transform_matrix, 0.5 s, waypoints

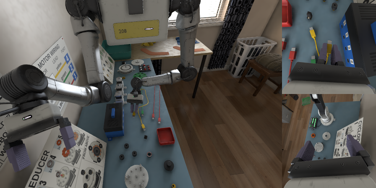R 592 -253 1187, 70 28 -66, 30 -95 -9, 94. L 190 -56 849, 72 -19 -66, -25 -97 0, 15. Base. Camera 758 -35 1480, -75 4 -66, 10 99 -5
right matrix: 0.650 0.298 0.699 0.592 0.136 -0.951 0.279 -0.253 0.747 -0.087 -0.659 1.187; gripper: 0.094
left matrix: 0.643 -0.248 0.725 0.190 -0.163 -0.969 -0.187 -0.056 0.748 0.002 -0.663 0.849; gripper: 0.015
base: 0.000 0.000 0.000

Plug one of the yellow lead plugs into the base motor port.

right matrix: 0.650 0.298 0.699 0.591 0.136 -0.951 0.279 -0.253 0.748 -0.087 -0.658 1.187
left matrix: 0.445 -0.745 0.498 0.116 -0.492 -0.668 -0.559 -0.055 0.749 0.004 -0.663 0.849; gripper: 0.000
